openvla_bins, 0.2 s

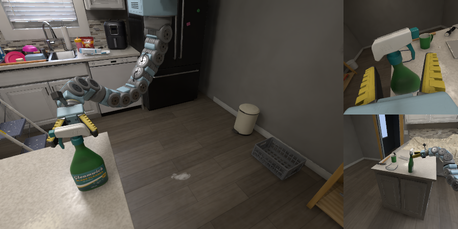R -305 79 529, 41 70 -59, -90 22 -36, 92. Camera 568, 1 -83 -55

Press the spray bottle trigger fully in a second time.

116 107 145 128 128 128 255
